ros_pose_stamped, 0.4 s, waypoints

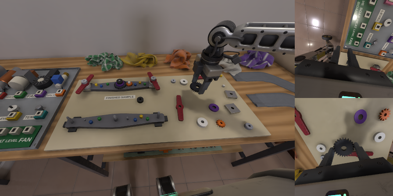R 436 -293 931, 0 0 -100, -100 5 0, 63. L 301 429 1014, 0 0 -100, 100 -10 0, 24. Base. Head -10 49. Camera 116 -13 1270, 64 -11 -76, -17 -99 0
right_pose: {position: {x: 0.4362, y: -0.2927, z: 0.9308}, orientation: {x: 0.688, y: -0.726, z: 0.003, w: 0.000}}
right_gripper: {position: 0.0626}
left_pose: {position: {x: 0.3006, y: 0.4291, z: 1.0144}, orientation: {x: -0.741, y: -0.671, z: 0.000, w: 0.000}}
left_gripper: {position: 0.0241}
base: {forward: 0.0000, left: 0.0000, turn_left: 0.000}
head: {pan: -0.170, tilt: 0.862}

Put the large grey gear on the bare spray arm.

right_pose: {position: {x: 0.4156, y: -0.1911, z: 0.9381}, orientation: {x: 0.697, y: -0.718, z: -0.001, w: 0.000}}
right_gripper: {position: 0.0527}
left_pose: {position: {x: 0.3005, y: 0.4292, z: 1.0141}, orientation: {x: -0.741, y: -0.671, z: 0.000, w: 0.000}}
head: {pan: -0.168, tilt: 0.862}
